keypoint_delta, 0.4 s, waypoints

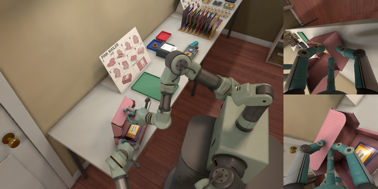R -75 929 678, -73 46 50, 45 88 -16, 13, tips 0 -25 150, 7 7 148, -9 4 147. L -62 1034 542, 21 69 69, -20 72 -66, 36, tips 0 26 147, 22 -13 146, -23 -12 146. Base. Camera 1105, 0 75 66, 100 0 0

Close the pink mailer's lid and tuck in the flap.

R498504498485477507526541493t500483495i523511499m478513500 L502510501498507493501503500t500500500i506521498m500499501 B500500500
